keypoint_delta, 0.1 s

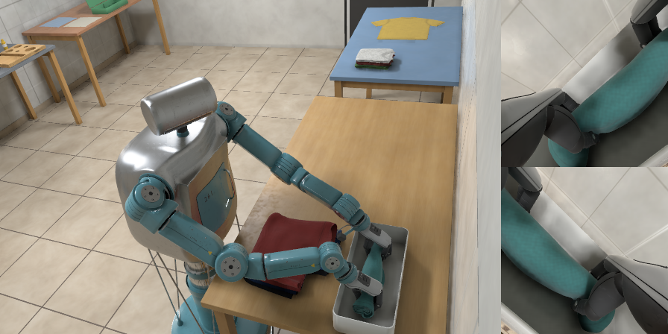R 209 1148 827, 2 100 0, 93 -2 -36, 10, tips 16 26 124, 21 52 124, 2 50 126. L 278 1147 999, 2 100 0, -94 2 35, 12, tips 17 -25 125, 22 -52 126, 6 -51 126. Base. Camera 1971, -8 58 81, 99 13 0

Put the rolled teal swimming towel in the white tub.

R500500499477500510522500492t499492500i500519501m502523500 L500500500480501509520500493t498506499i500477499m498478500
